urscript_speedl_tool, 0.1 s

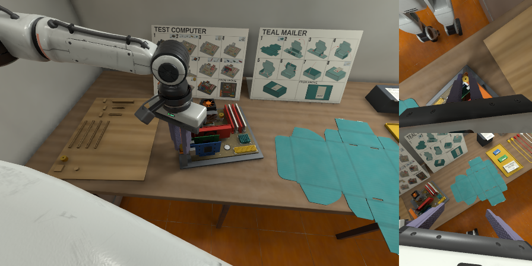R 320 142 110, 14 91 40, 71 19 -68, 128. L -51 411 290, 0 100 -1, -88 0 47, 18. Base. Camera 531, 0 77 64, 100 0 0

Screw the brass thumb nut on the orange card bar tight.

speedl(in_tool([0.000, 0.000, 0.000, 0.00, 0.00, 0.00]), a=5) # right
rq_move(0) # right
speedl(in_tool([0.002, 0.004, 0.000, -0.01, 0.00, 2.07]), a=5) # left
rq_move(231) # left
set_base([0.000, 0.000, 0.00])
